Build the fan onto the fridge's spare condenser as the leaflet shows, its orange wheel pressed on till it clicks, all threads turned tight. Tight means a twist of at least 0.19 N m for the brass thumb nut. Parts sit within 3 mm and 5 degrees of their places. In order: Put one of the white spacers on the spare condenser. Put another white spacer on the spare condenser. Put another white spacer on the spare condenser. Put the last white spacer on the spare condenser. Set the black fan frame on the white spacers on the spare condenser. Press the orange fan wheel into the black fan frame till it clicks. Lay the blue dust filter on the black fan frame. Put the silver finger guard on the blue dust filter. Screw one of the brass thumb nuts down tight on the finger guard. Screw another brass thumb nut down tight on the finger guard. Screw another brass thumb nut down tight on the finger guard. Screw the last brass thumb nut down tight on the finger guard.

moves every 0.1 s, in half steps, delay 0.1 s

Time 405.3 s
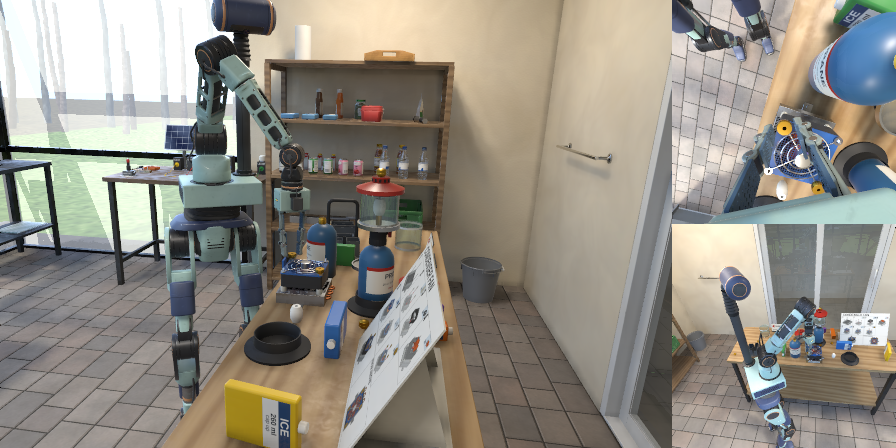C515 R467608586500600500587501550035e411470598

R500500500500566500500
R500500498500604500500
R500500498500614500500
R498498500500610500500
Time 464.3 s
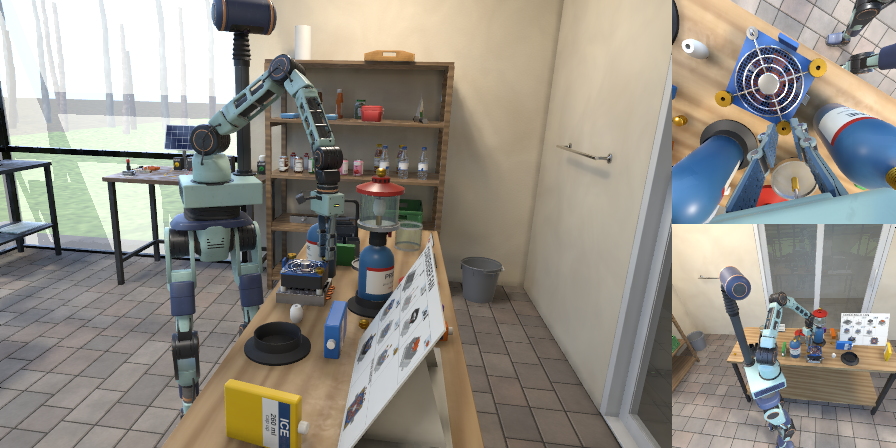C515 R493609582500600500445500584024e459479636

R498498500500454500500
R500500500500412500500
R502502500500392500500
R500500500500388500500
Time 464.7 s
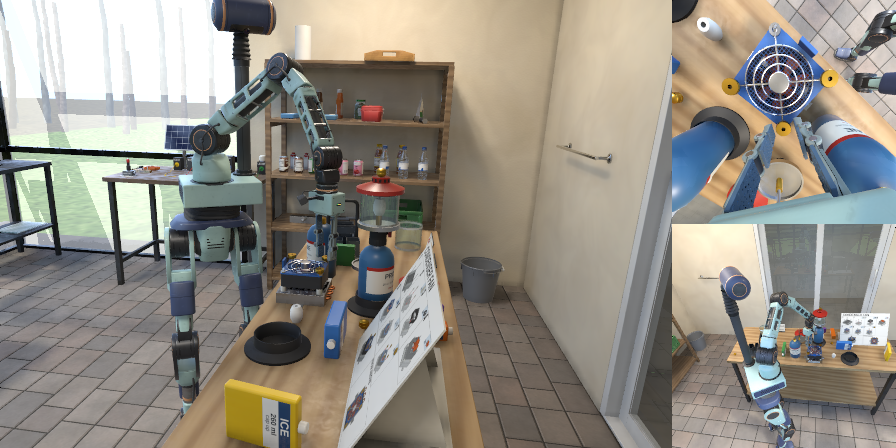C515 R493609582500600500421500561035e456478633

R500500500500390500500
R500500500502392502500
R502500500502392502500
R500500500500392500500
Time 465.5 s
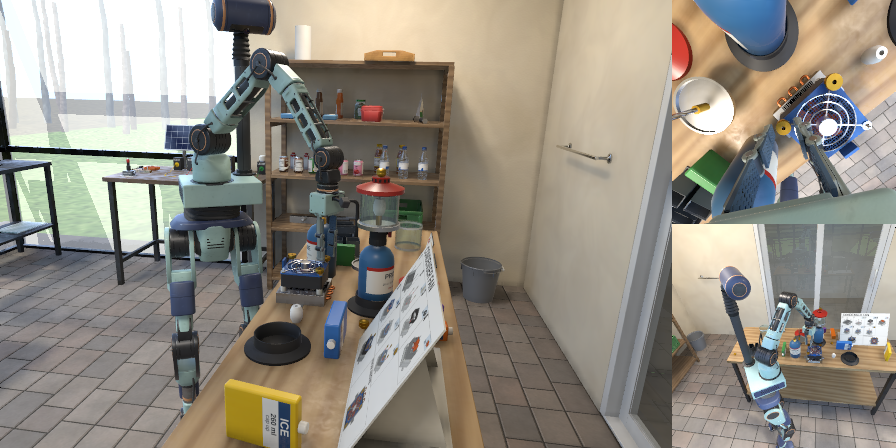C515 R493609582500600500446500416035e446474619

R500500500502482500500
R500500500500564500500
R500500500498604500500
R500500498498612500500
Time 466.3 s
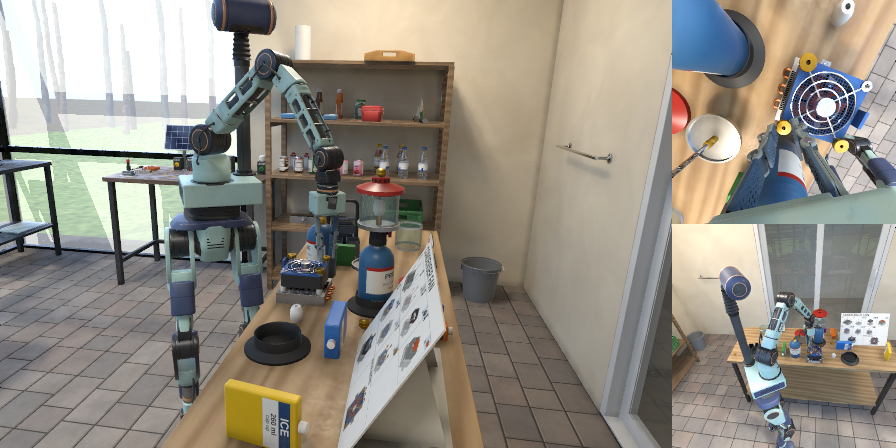C515 R493609582500600501405500467025e450475624

R498500502502458500500
hold
hold
hold
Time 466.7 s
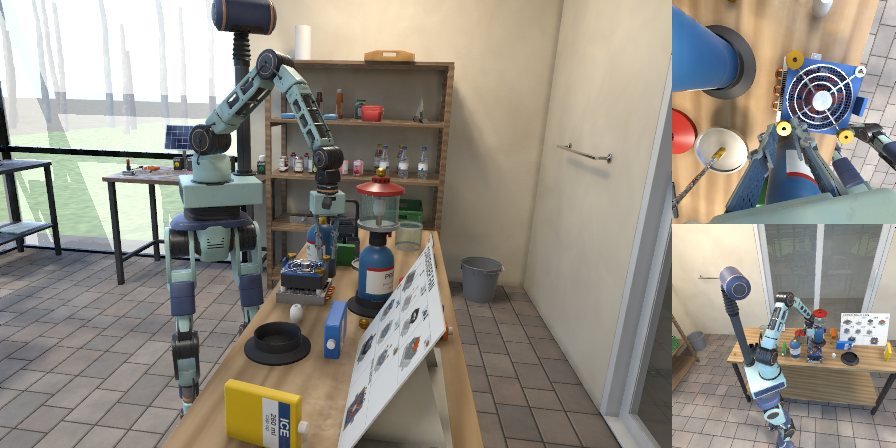C515 R493609582500600501404500471024e450475625

hold
R500500502500520500500
R500500502498540500500
R498500502498548502500
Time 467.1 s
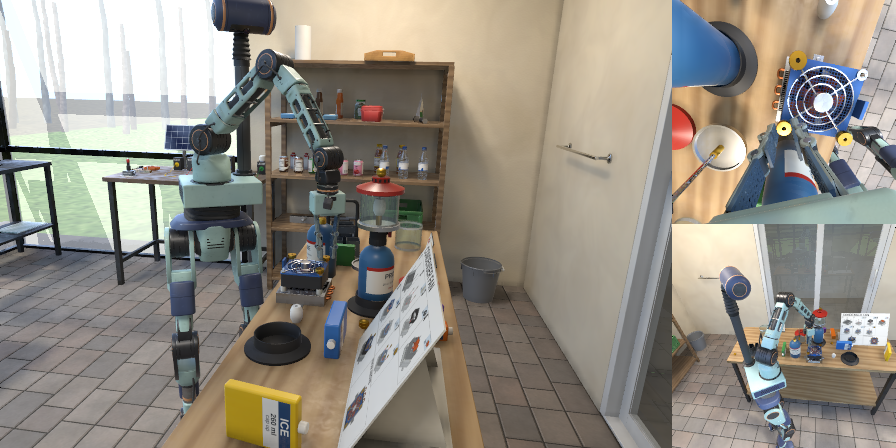C515 R493609582500600501403500475024e451475625

R498500502500546502500
R498500502500530500500
R500500502500514500500
hold
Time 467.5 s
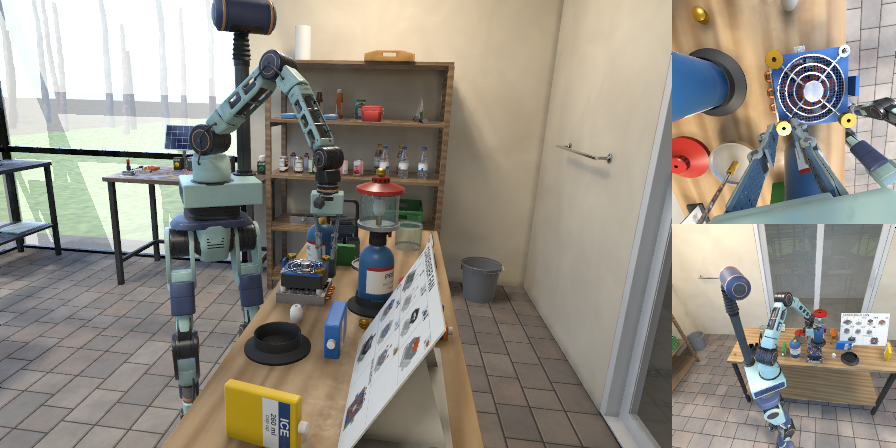C515 R493609582500600500400500504024e452476628

hold
R500500500500502500512
hold
hold
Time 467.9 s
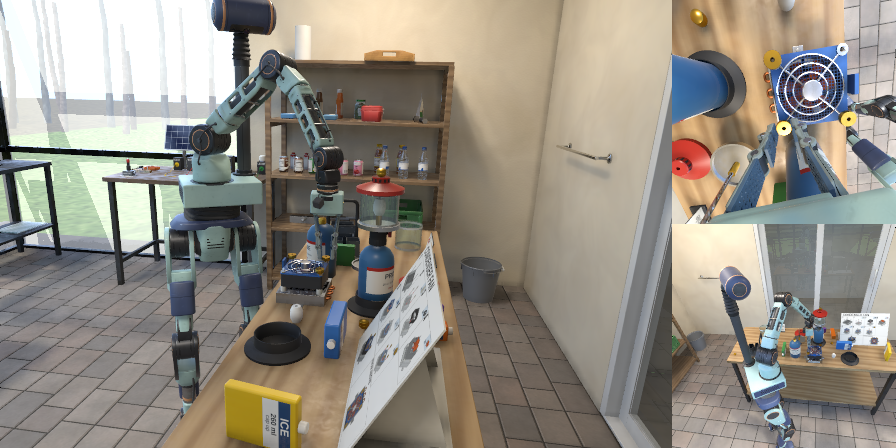C515 R493609582500600500400500505024e452476628

hold
R500498500
R500484502
R500468504500498500500
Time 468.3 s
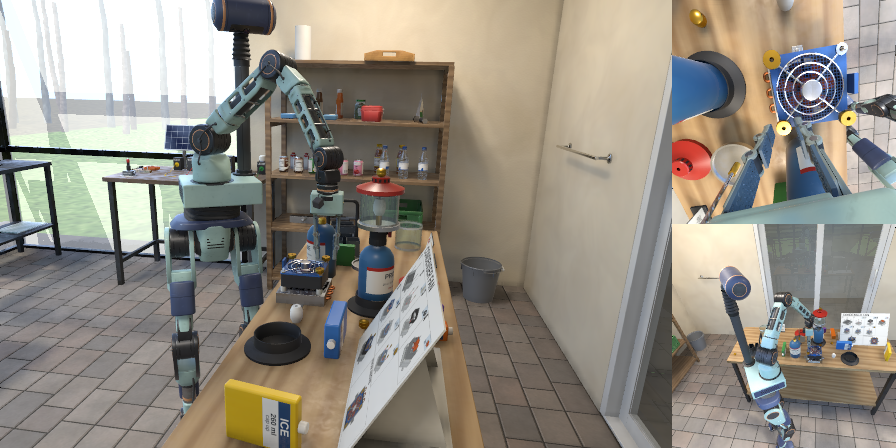C515 R493608582500600500400500506036e452476628

R500442516500494500500
R500424530500488500500
R502414550500482502500
R504414564500478502500
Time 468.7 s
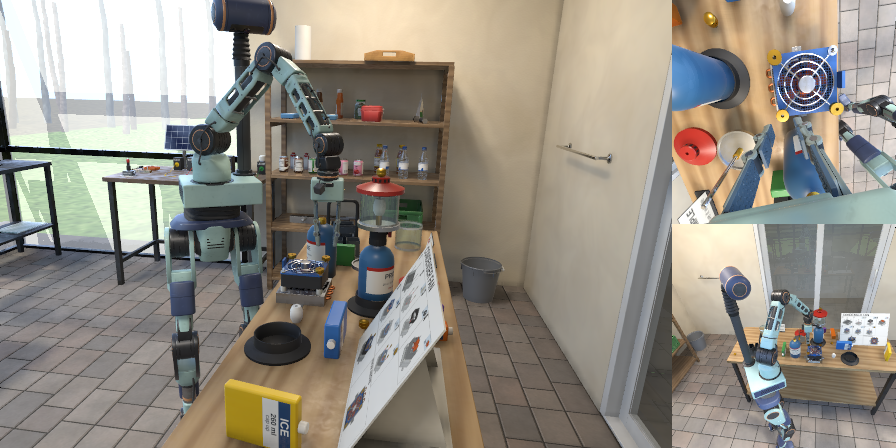C515 R493597585501600500400501501036e447468633

R506426578500472500500
R504442590502468500500
R504466600502464502500
R506486606500462502500
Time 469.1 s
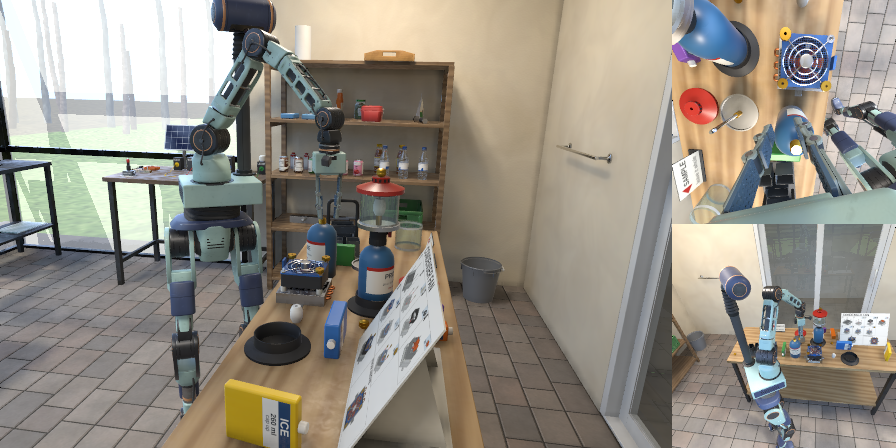C515 R494580602501600500402501481036e437458643

R508498612500458502500
R508500612500458500500
R506500610502460500500
R506500608502462502500e490494534
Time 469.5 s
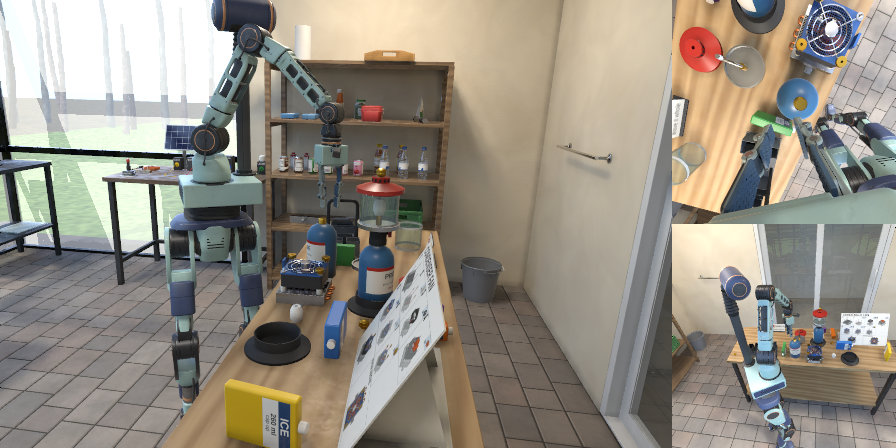C515 R495579626500600499412500452036e431454651

R506500610502460502500e492496536
R506500612502460500500e494496530
R506498608502460500500
R506498610500460500500
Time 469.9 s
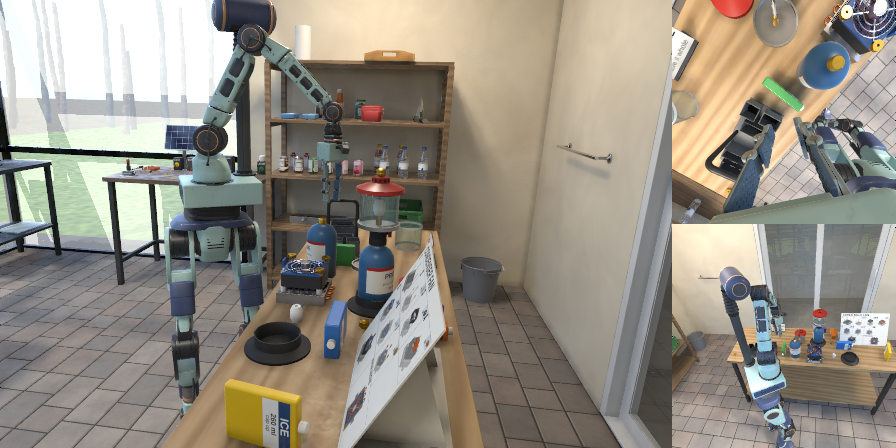C515 R496579650500600500430499428036e429453659

R508500610500460500500
R508500610502460500500
R506500610502460500500
R504500610502460500500
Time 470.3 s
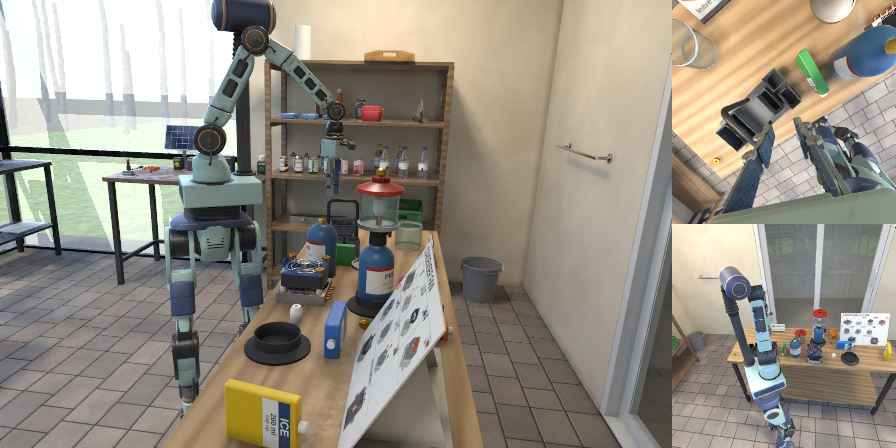C515 R498578674500600499456499410036e430453665

R506502610502460500500
R506506612500460500500
R506516610500462500500
R506530606502462500500
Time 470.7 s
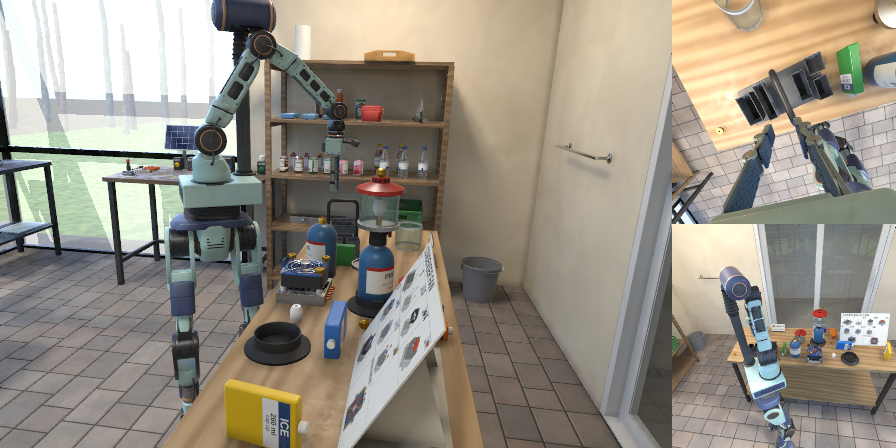C515 R499579698500600499485499401036e434456672

R506544598502464500500
R506556594502466500500
R504564594502466500500e538548556
R506566588502468498500e534552556
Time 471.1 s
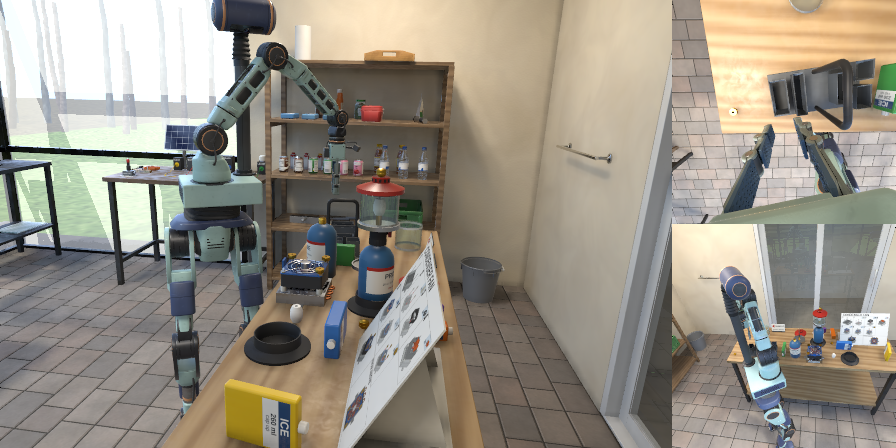C515 R500588721499600499513499401036e443465681

R506566588502468498500
R504566586500468498500
R504566586500468498500
R504566586502470500500
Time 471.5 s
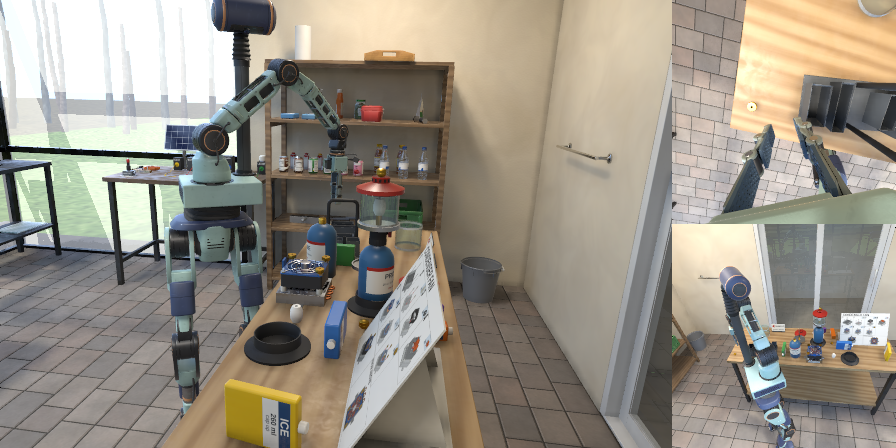C515 R501603740499600499537499407036e451478694

R506562582502472500500
R506558574502474498500
R502546548502482498500
R502532520502492498500
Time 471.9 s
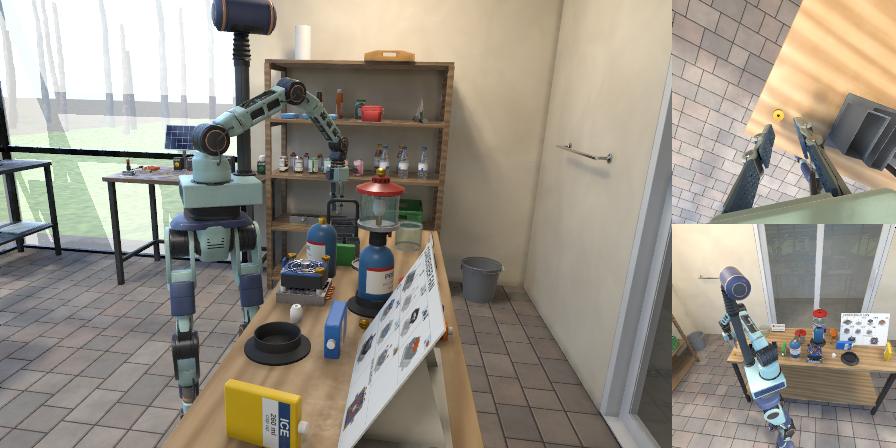C515 R502616758499600499556500417036e456494705

R502516504
R502506500
hold
R500500498
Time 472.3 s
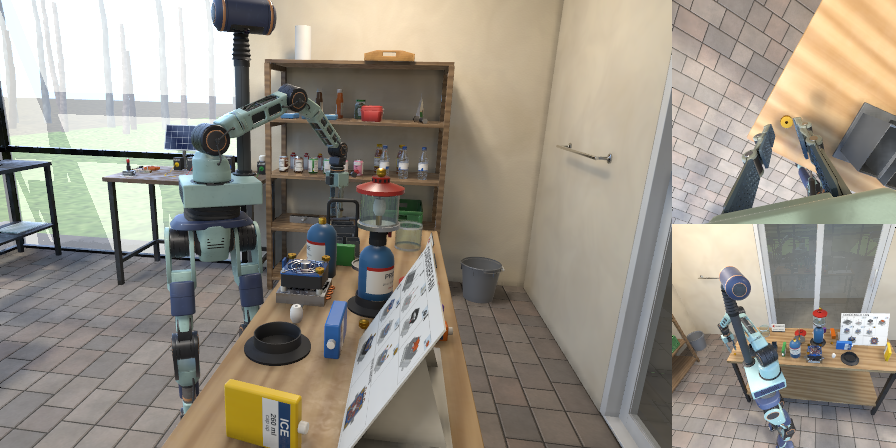C515 R502621761500600500559500419036e457498707

hold
hold
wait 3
R502500500
R502502500
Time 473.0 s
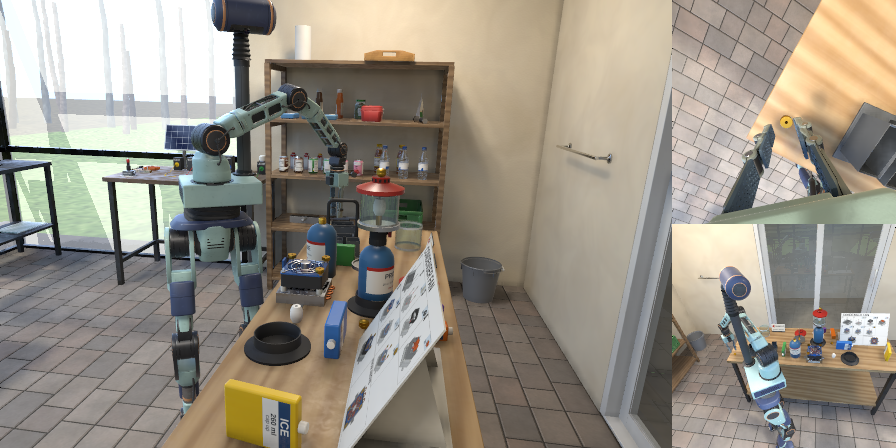C515 R502621761500600500559500419036e457498707

hold
hold
hold
R498512496
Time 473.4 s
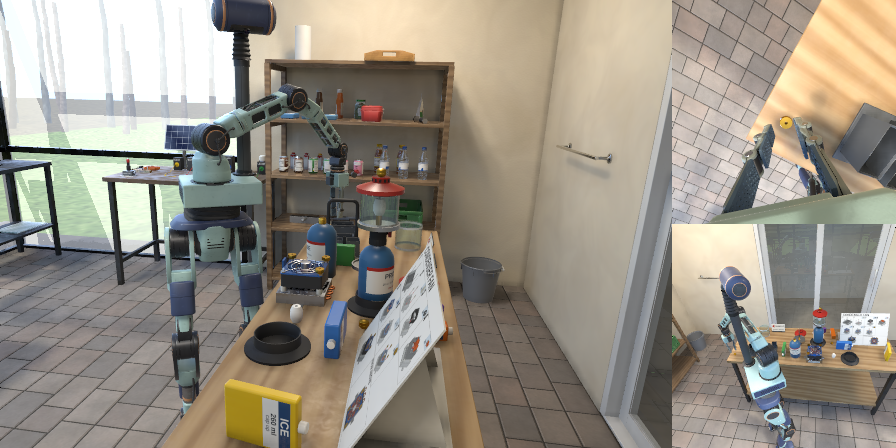C515 R502621761500600500559500419036e457498707

R496528494
R496544492
R496548496
R498536498
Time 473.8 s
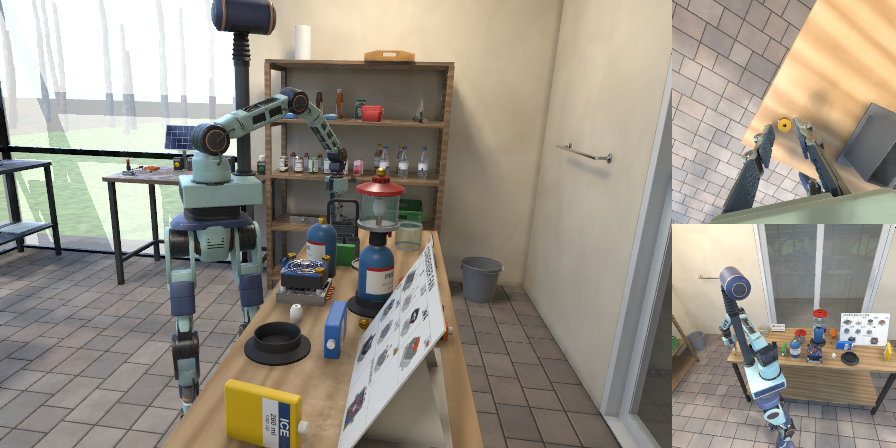C515 R501628759500600500559500419036e458501708

R500522500
R500510500
hold
R500500500
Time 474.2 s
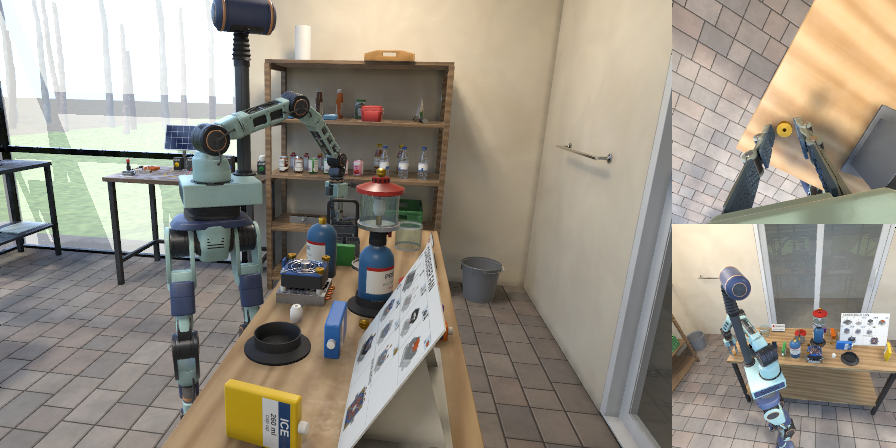C515 R501633759500600500559500419036e459504709

R500500500500500500482
R500500500
hold
hold
hold
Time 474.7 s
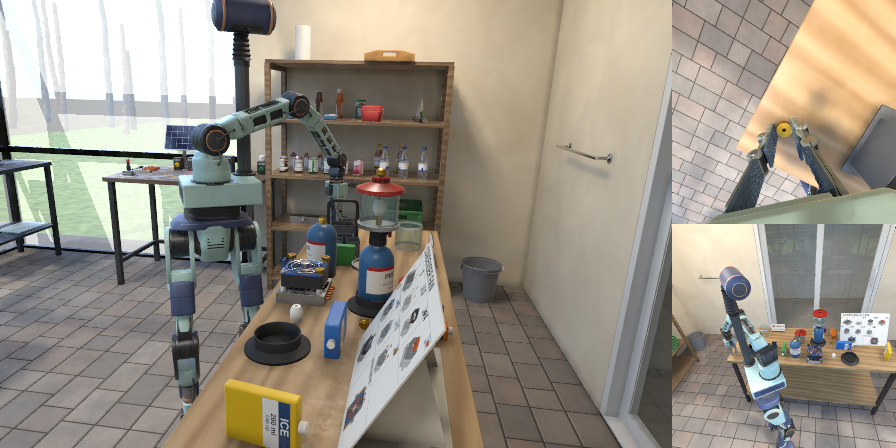C515 R501633759500600500559500419025e459504709

hold
hold
hold
R500486500
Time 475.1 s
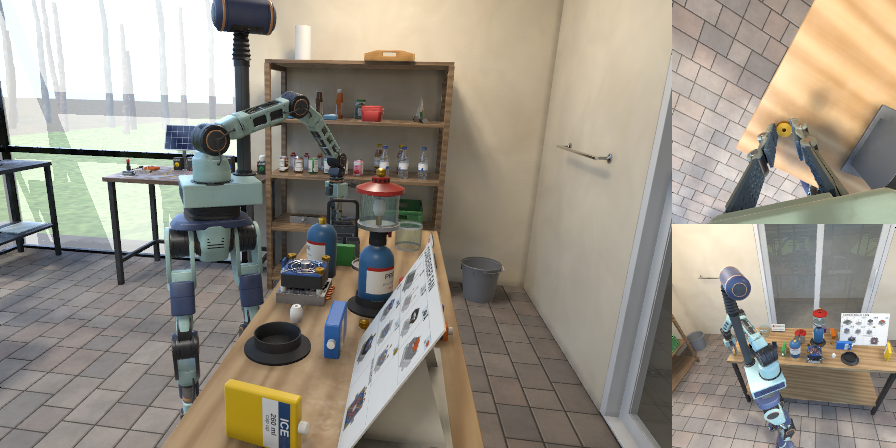C515 R501633759500600500559500419025e459504709

R498468496500498500500
R496444478500496500500
R492428458500492502500
R490418442500488502500
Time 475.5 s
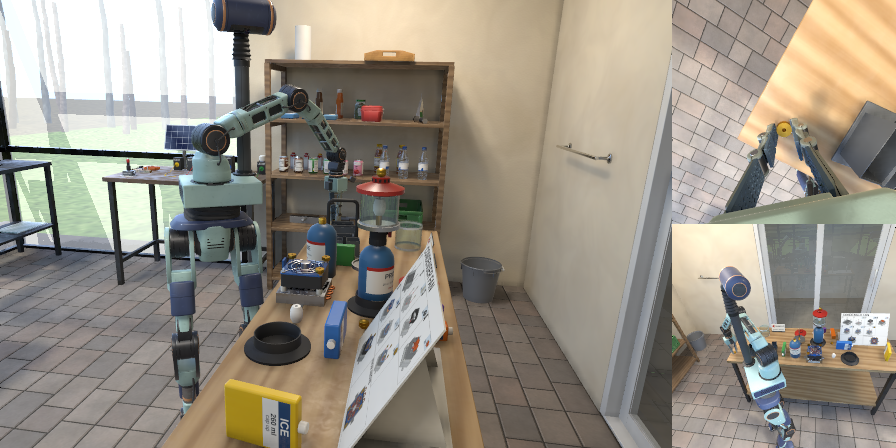C515 R501624756501600500561500421025e458498706

R486420430498488502500
R484422424498486502500
R484424420498486502500
R486428418498484502500
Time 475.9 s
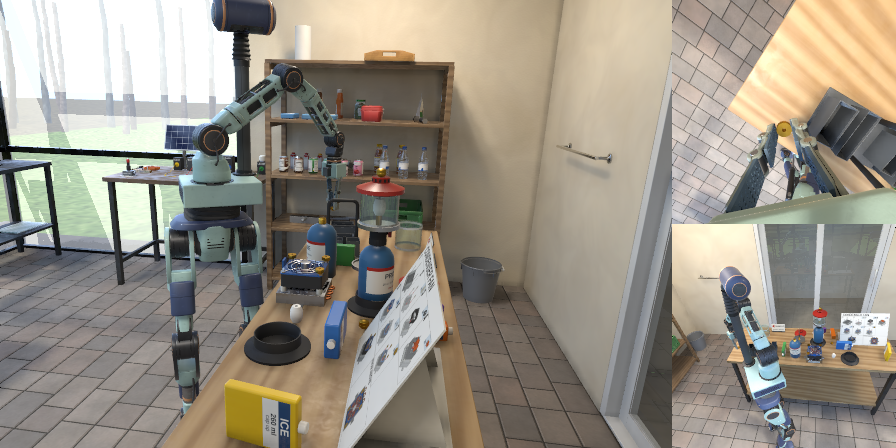C515 R498606741500600500569500427025e454480694

R484430416498484502500
R484432414498484502500
R482434412500484500500
R482436412500484502500
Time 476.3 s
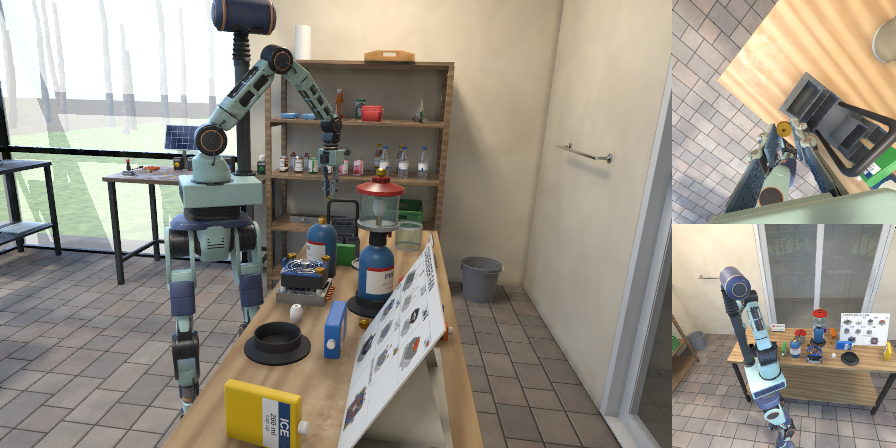C515 R494591722501600500577500436025e446466679

R482438410498484502500
R482450406498482502500
R482466402498480502500
R482482396498480502500
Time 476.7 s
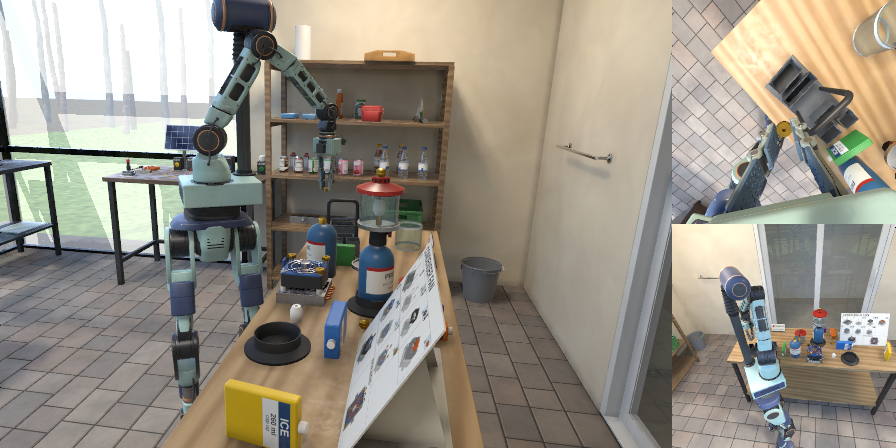C515 R490579703501600500585500447025e434455666

R480496392500480502500
R478502392500480500500
R478502390498480500500
R478500394498480500500
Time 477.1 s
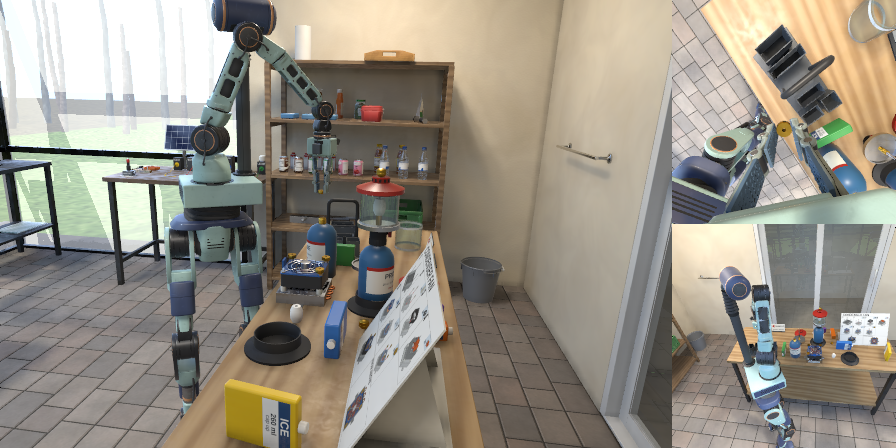C515 R486578679501600501592500460025e424451656

R480502392498480502500
R480502392498480502500
R478500392498478500500
R476500392498478500500
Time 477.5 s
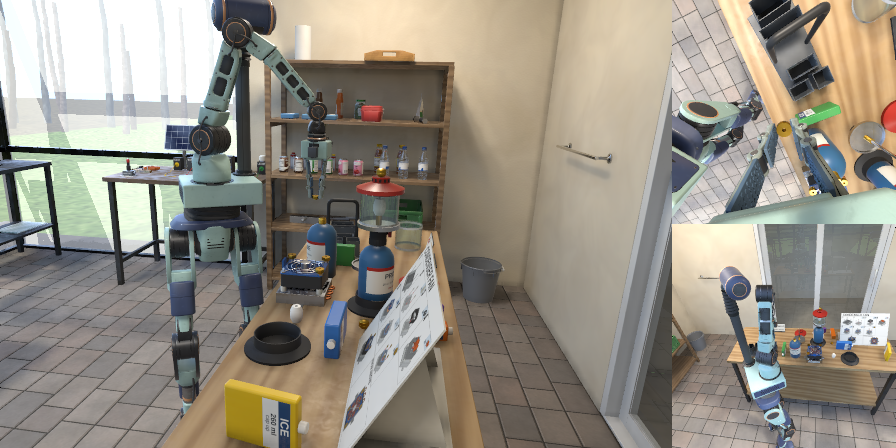C515 R481579655500600500597500475025e418449650

R478500394498480500500
R480502392498480500500
R480502390498480500500
R478502392498478502500
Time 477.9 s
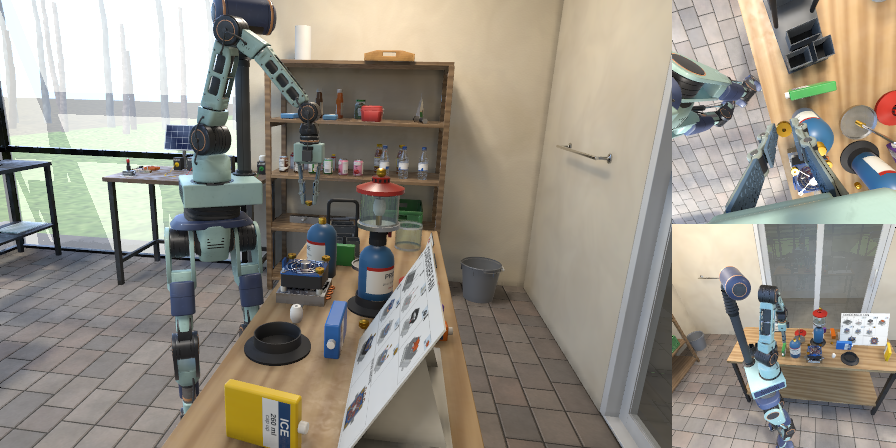C515 R477579631501600500599499490025e414448645

R478504394498480502500
R480514394500480500500
R480524394500480500500
R480532396498480500500
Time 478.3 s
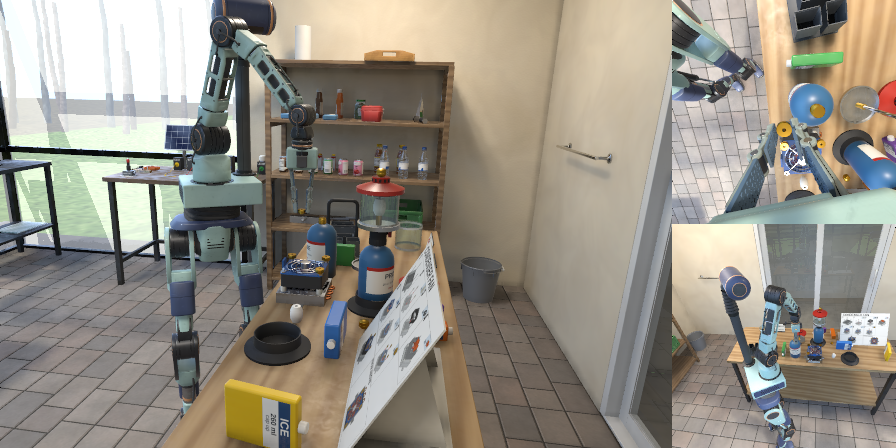C515 R472581608500600501600500506025e414450636

R480536400498480500500
R480540402498482500500
R480544400498482500500
R482544402498482500500
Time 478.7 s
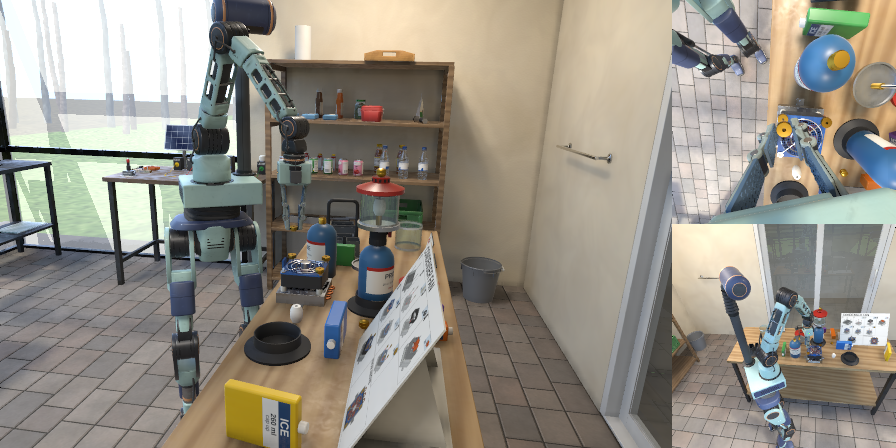C515 R468589586500600501598500520025e417456622

R482544404498482500500
R482544412498482498500
R484542424498484498500e504540448
R490538450
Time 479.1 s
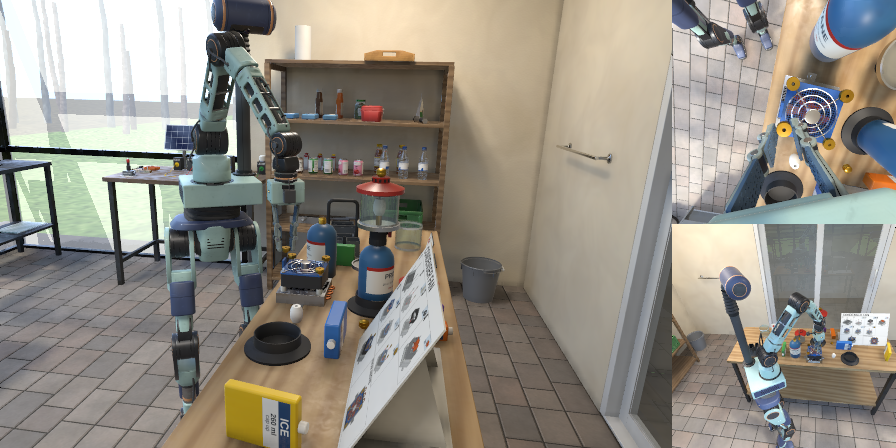C515 R464599566500600501594500533025e417465606

R498532480498496500500
R500518496
R502508500
hold
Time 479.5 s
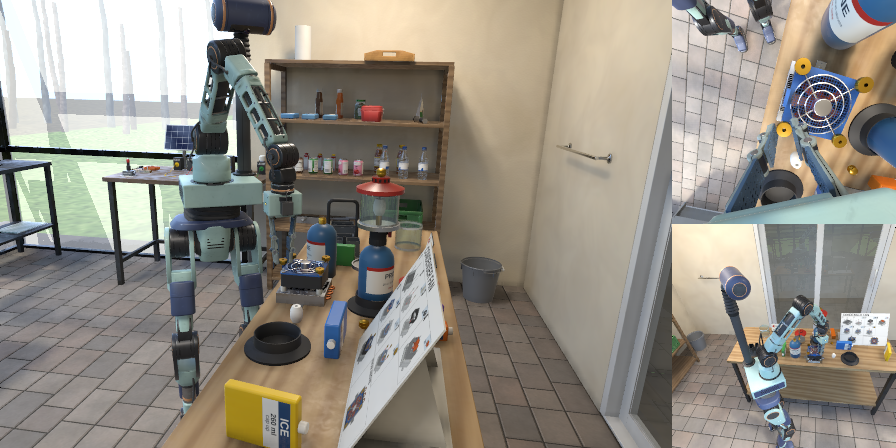C515 R463605561500600500593500536025e419470601

hold
hold
R500500502
hold
hold
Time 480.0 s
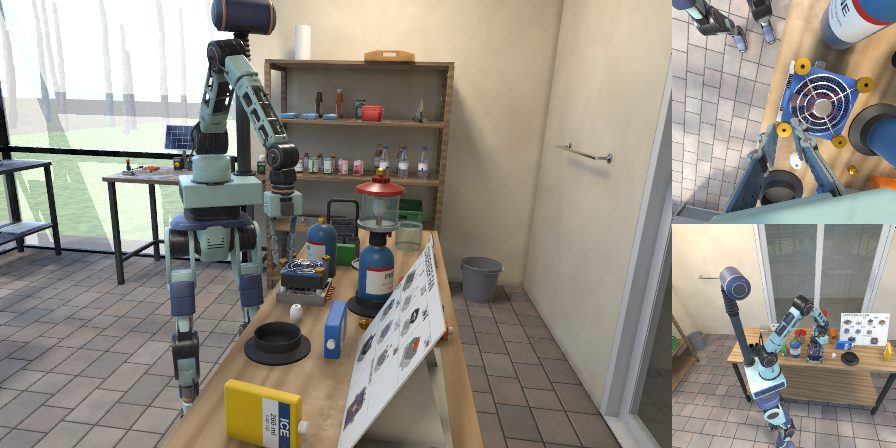C515 R463605561500600500593500536025e419470601

hold
R500500498
R502504494
R502508494
R500510496
R500510500
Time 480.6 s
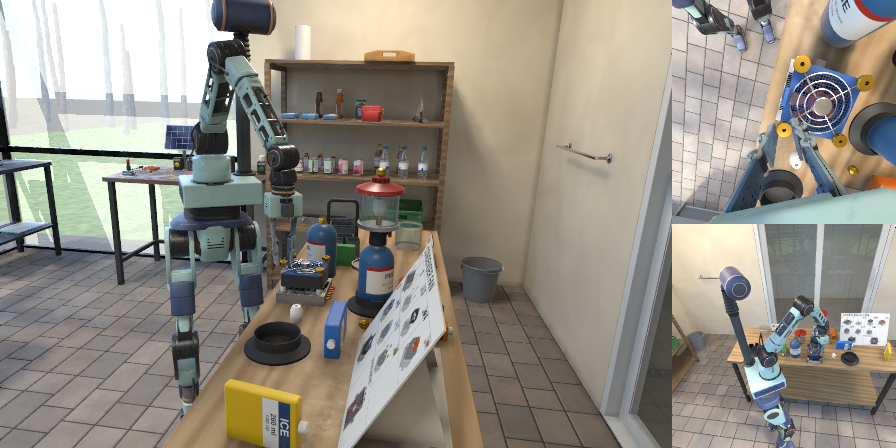C515 R464606560500600500593500536025e419471600

R500510500
R500510500
R500510500
R500510502
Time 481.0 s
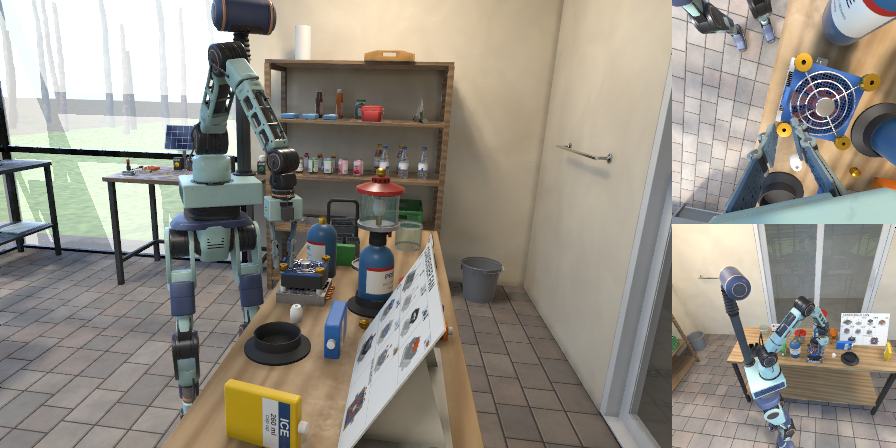C515 R463608560500600500593500536025e420472599

R500500500
hold
hold
hold
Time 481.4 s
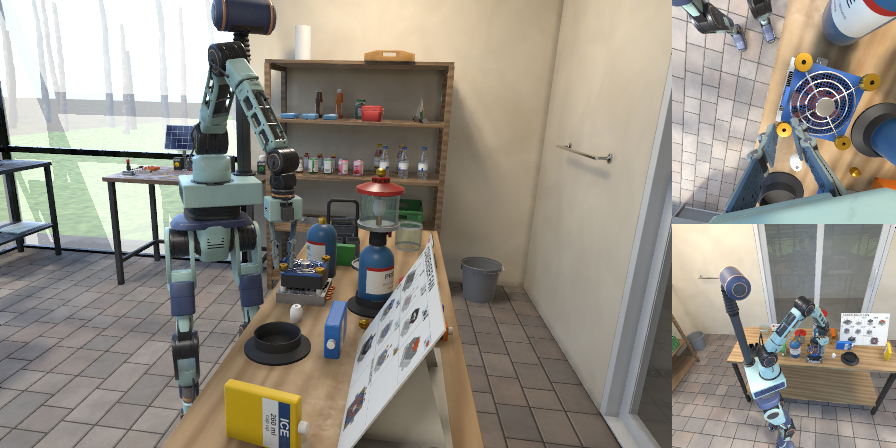C515 R463608560500600500593500536025e420472599

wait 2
R500500502500544500490
R500500502500588500500
R500500502500604500500
R500500502500606500500
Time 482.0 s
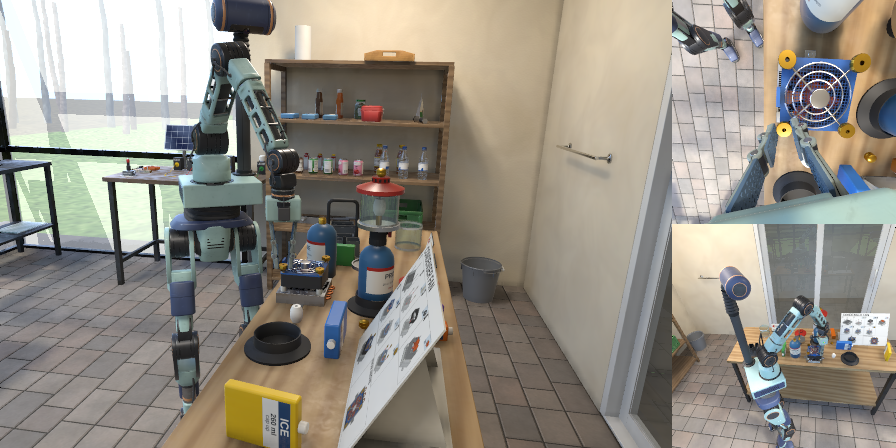C515 R463608560500600500600500505025e422472601

R500500502500604500500
R500500502500604500500e534498526
R498500502500604500500
R498500502500606500500
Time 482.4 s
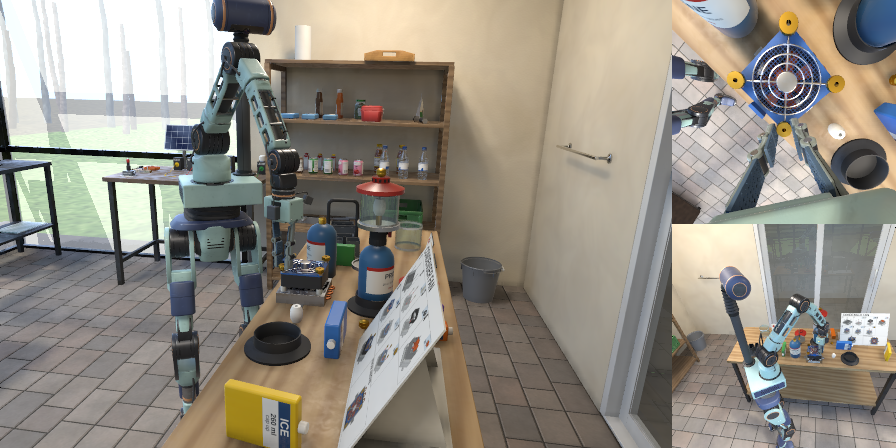C515 R464608560500600500574500433025e429472605

R498500502500604500500
R498500502498604500500
R498500504498604500500e534504528
R498500504500604500500
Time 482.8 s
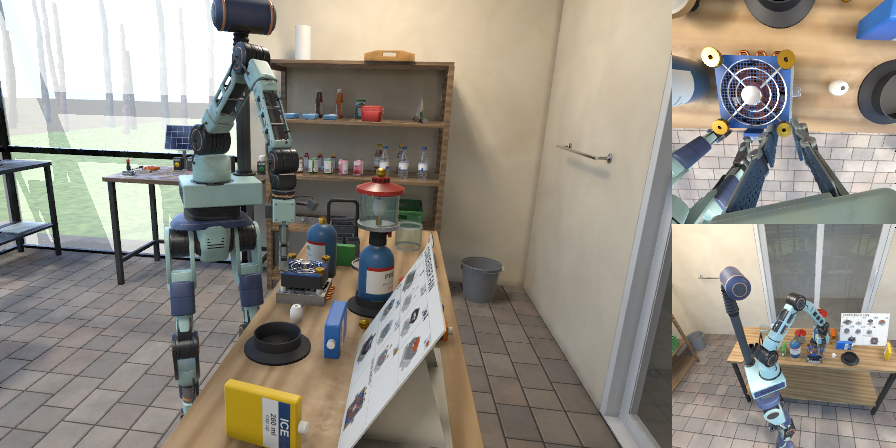C515 R464609560500600500503500400025e435472610

R498500504500606500500
R498500504500604500500
R498500504500604502500e536512528
R498500506500602502500
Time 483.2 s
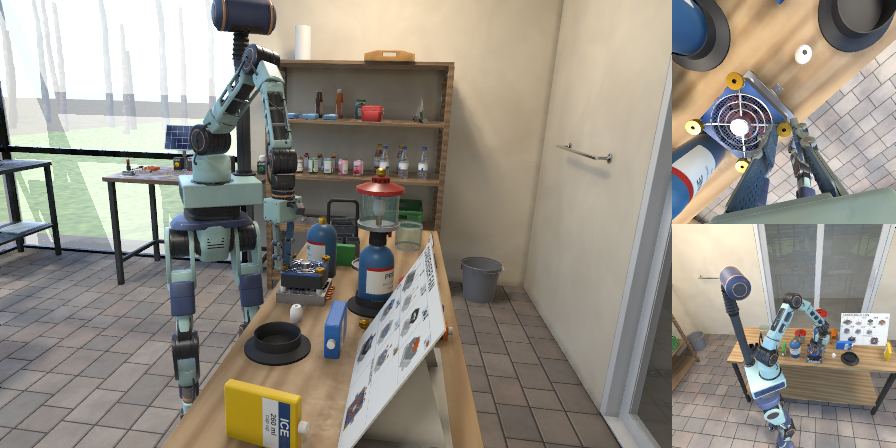C515 R464609560501600500431500428025e442474615

R498498506500604500500
R498498506500604500500
R500498506502606500500e538520528
R500498506502604500500
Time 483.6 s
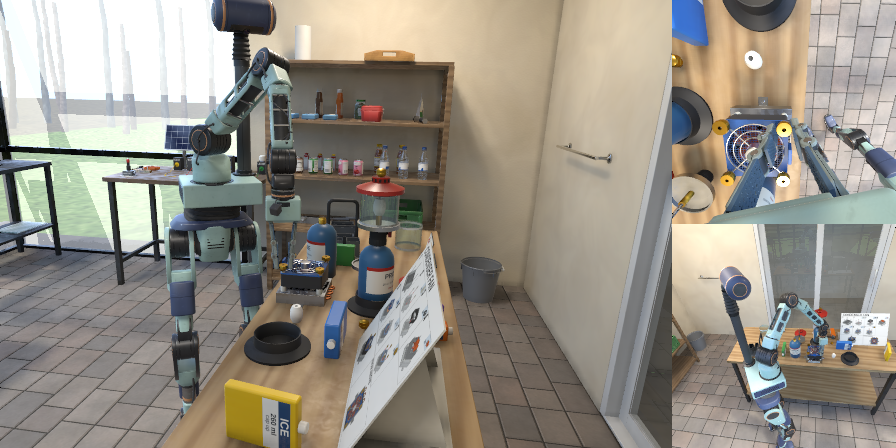C515 R463609559500600499400500499025e448476620

R500498506500604500500
R500498506500604500500
R500498506500606500500
R500498506500608500500
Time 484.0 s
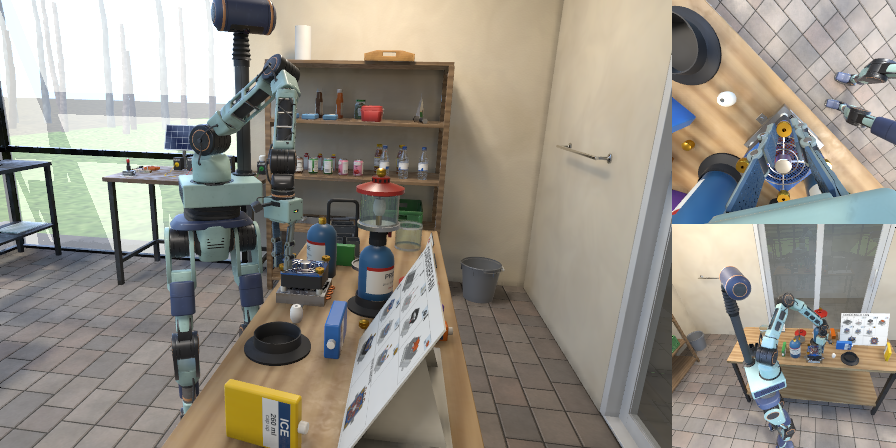C515 R463609559500600500429500570025e456481625

R502498506500608500500e530526524
R502496506500610500500
R502496504500608500500
R502496504500610500500e526528524
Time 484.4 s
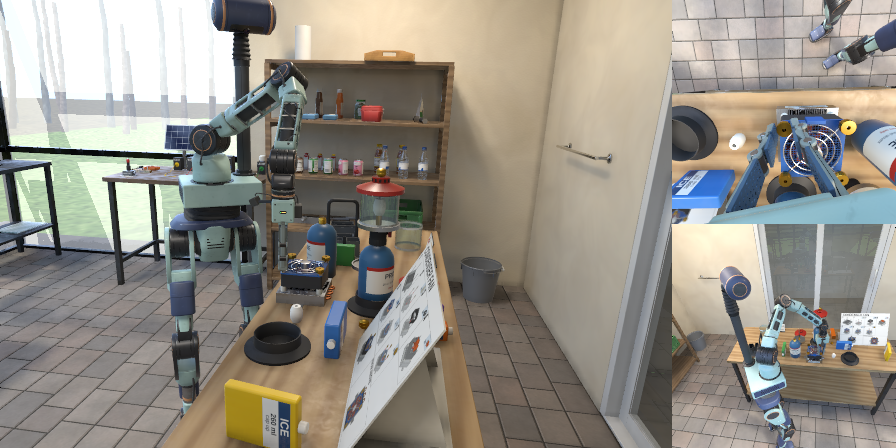C515 R463609560500600500502500600025e462486630

R502494504498610500500
R502494504498600500500
R502494504500564500500
R500494504500522500500
